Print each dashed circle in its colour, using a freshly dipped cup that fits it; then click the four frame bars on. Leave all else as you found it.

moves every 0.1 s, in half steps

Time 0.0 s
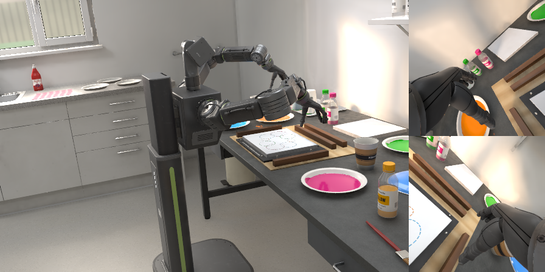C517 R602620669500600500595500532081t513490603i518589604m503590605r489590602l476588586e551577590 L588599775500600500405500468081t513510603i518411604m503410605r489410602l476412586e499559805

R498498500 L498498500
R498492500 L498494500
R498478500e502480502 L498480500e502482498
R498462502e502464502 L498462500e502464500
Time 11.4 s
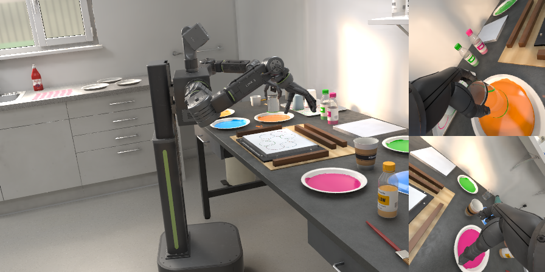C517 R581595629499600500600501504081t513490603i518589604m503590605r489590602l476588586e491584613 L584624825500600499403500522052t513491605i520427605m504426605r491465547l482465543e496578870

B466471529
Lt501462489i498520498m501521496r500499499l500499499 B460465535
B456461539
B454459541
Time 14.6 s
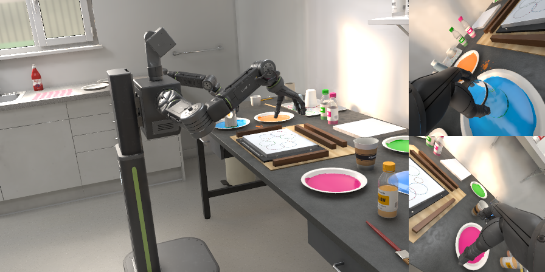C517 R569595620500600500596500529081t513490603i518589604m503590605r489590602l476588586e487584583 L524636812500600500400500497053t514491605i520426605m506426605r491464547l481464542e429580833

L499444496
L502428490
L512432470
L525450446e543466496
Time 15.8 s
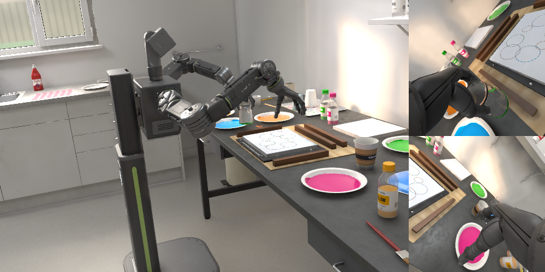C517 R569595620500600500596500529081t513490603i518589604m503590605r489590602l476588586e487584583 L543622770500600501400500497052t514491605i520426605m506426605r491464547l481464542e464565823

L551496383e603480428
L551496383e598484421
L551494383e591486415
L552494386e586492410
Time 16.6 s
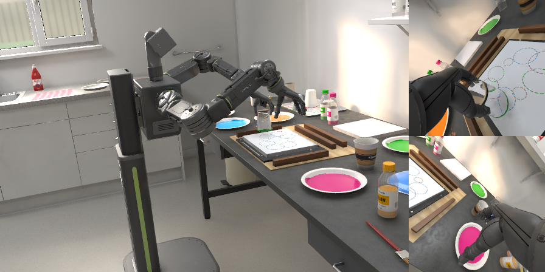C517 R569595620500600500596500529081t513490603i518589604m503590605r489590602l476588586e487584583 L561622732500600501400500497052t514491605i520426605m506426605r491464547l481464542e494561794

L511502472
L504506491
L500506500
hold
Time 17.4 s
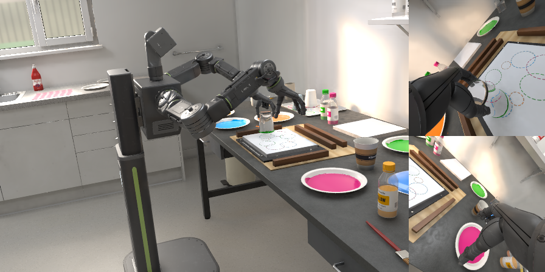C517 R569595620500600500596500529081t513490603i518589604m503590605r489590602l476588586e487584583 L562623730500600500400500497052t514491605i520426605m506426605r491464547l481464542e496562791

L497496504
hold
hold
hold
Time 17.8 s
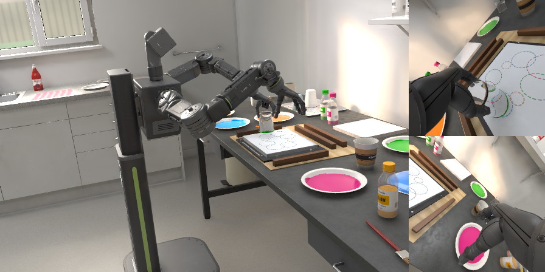C517 R569595620500600500596500529081t513490603i518589604m503590605r489590602l476588586e487584583 L562623730500600500400500497052t514491605i520426605m506426605r491464547l481464542e496562791

L498508498502500500500
L499520494502500502500
L499526494
L498526498
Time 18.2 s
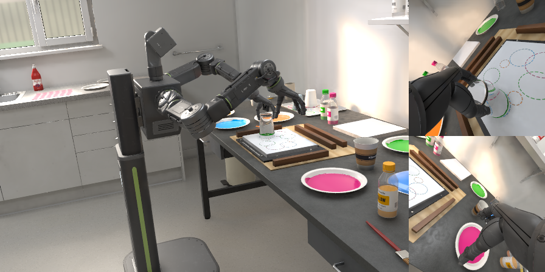C517 R569595620500600500596500529081t513490603i518589604m503590605r489590602l476588586e487584583 L562626729499600501400499497052t514491605i520426605m506426605r491464547l481464542e497564790

L498522502
L496516501
L496514501
L496512499
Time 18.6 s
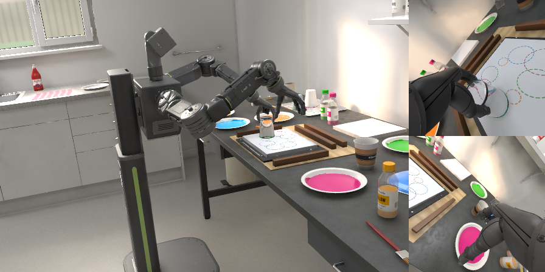C517 R569595620500600500596500529081t513490603i518589604m503590605r489590602l476588586e487584583 L562629729499600501400499497053t514491605i520426605m506426605r491464547l481464542e498566790

L498508502
L498506502
L498498502
L498490502
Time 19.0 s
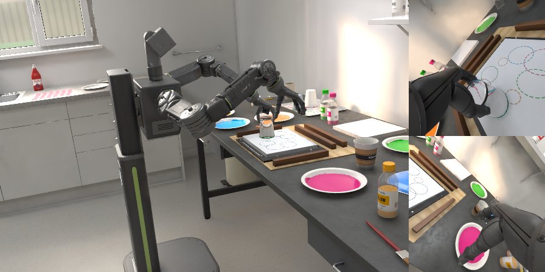C517 R569595620500600500596500529081t513490603i518589604m503590605r489590602l476588586e487584583 L562629729499600501400499497052t514491605i520427605m506426605r491464547l481464542e498566790

L497478506
L493466513e488478510
L481462535500502500500e476474528
L468468561
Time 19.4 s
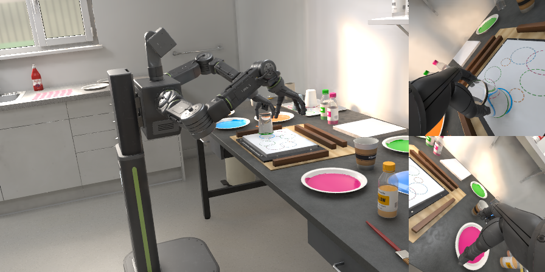C517 R569595620500600500596500529081t513490603i518589604m503590605r489590602l476588586e487584583 L561625732499600501400499498052t514491605i520427605m506426605r491464547l481464542e496563792

L455478589
L447488608
L441496619e419500593
L439500621e412504589
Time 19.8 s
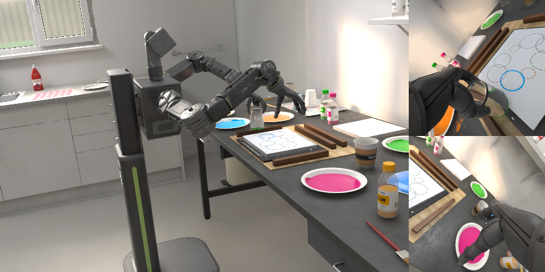C517 R569595620500600500596500529081t513490603i518589604m503590605r489590602l476588586e487584583 L552623751499600501400499498052t514491605i520427605m506426605r491464547l481464542e484562807

L438498623e405508584
L439498621e397514580
L440498623e393518571
L440500623t502462489
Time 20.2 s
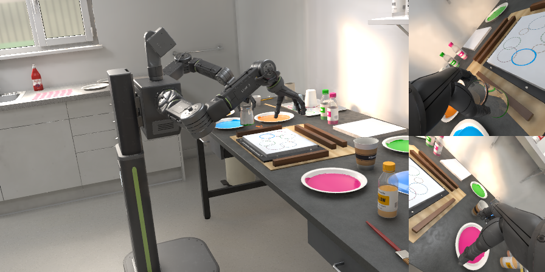C517 R569595620500600500596500529081t513490603i518589604m503590605r489590602l476588586e487584583 L542623772499600501400499498052t514491605i520427605m506426605r491464547l481464542e466564822

L440500623
L438500623
L438500623
L439500621
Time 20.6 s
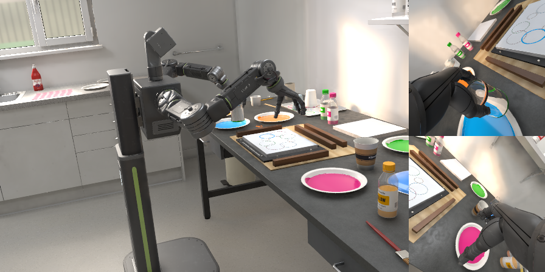C517 R569595620500600500596500529081t513490603i518589604m503590605r489590602l476588586e487584583 L531623793499600501400499498052t514491605i520427605m506426605r491464547l481464542e446571831

L444502614
L450508601
L464530571
L478552543
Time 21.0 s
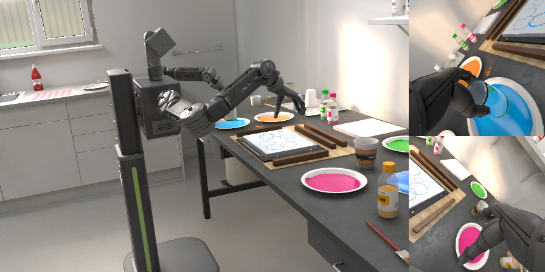C517 R569595620500600500596500529081t513490603i518589604m503590605r489590602l476588586e487584583 L524626809499600501400499498052t513491605i520427605m506426605r491464547l481464542e430578833

L490560519e492510500
L495552507e502504500
L498538502
L496528499
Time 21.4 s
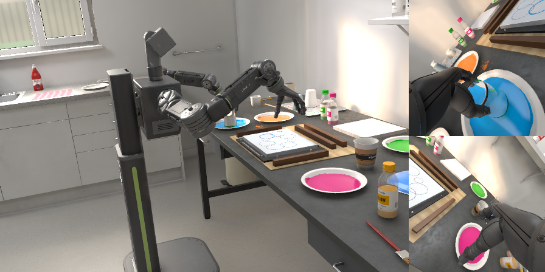C517 R569595620500600500596500529081t513490603i518589604m503590605r489590602l476588586e487584583 L523635811499600501400499498052t513491605i520427605m506426605r491464547l481464542e429579833

L498516500
L498504500
L498486500
L498470500
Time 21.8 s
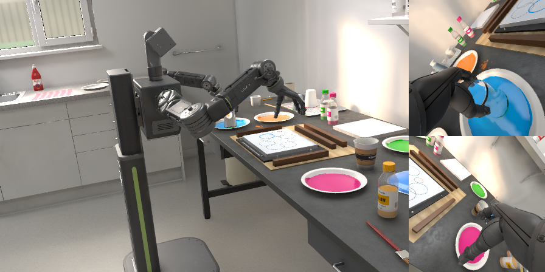C517 R569595620500600500596500529081t513490603i518589604m503590605r489590602l476588586e487584583 L523636811499600501400499498052t513491605i520427605m506426605r491464547l481464542e429580833

L500444500
L504426501
L509432504
L515452509
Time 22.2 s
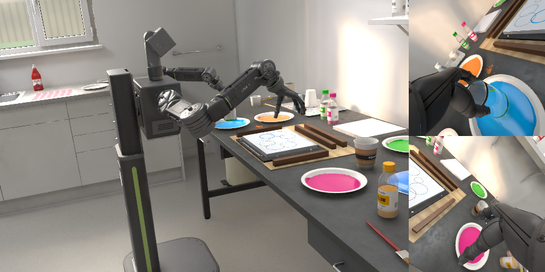C517 R569595620500600500596500529081t513490603i518589604m503590605r489590602l476588586e487584583 L524625812499600501400499498052t513491605i520427605m506426605r491464547l481464542e429578833

L513474508500498500500
hold
hold
L498498500
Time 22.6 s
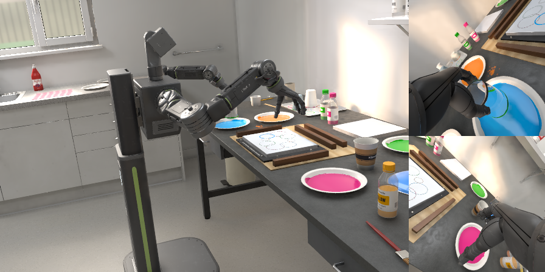C517 R569595620500600500596500529081t513490603i518589604m503590605r489590602l476588586e487584583 L526623812499600501400499497052t513491605i520427605m506426605r491464547l481464542e430577833

hold
hold
hold
L500498498
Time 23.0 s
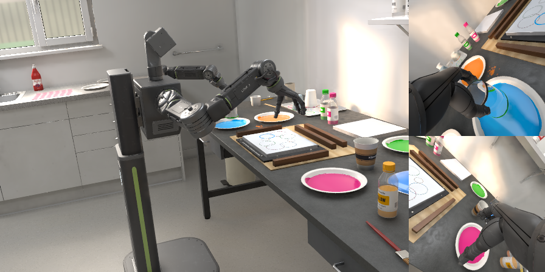C517 R569595620500600500596500529081t513490603i518589604m503590605r489590602l476588586e487584583 L526623812499600501400499497052t513491605i520427605m506426605r491464547l481464542e431577833

hold
hold
hold
hold
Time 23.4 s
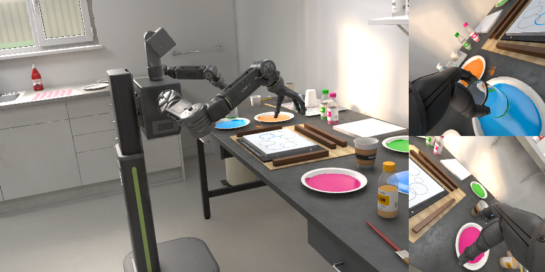C517 R569595620500600500596500529081t513490603i518589604m503590605r489590602l476588586e487584583 L526623812499600501400499497052t513491605i520427605m506426605r491464547l481464542e431577833

B500499494
B501497484
L498498498 B502495472
B502494462
